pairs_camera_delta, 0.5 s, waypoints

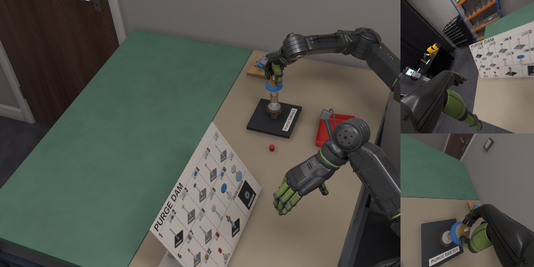R 254 -187 1950, 10 71 70, -42 -61 67, 30, tips 15 25 124, 24 70 125, 6 70 125, -10 41 63, -22 40 57. L 243 153 1369, 11 70 70, 97 -23 8, 96, tips 15 12 123, 21 -106 124, 4 -106 125, -13 -107 122, -28 -104 102. Base. Camera 1459, -10 -70 -70

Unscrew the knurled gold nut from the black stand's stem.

R: position x=+0 y=+2 z=+0 rotation rx=+0.9 ry=+9.7 rz=+8.9 grip=-1 thumb thumb_x=-1 thumb_y=+0 thumb_z=+0 index index_x=+0 index_y=+0 index_z=+0 middle middle_x=+0 middle_y=+0 middle_z=+0 ring ring_x=+0 ring_y=+0 ring_z=+3 little little_x=+0 little_y=+0 little_z=+1 | L: position x=+1 y=-1 z=+0 rotation rx=+0.0 ry=+0.0 rz=+0.1 | base forward=+0 left=+0 turn_left=+0.0
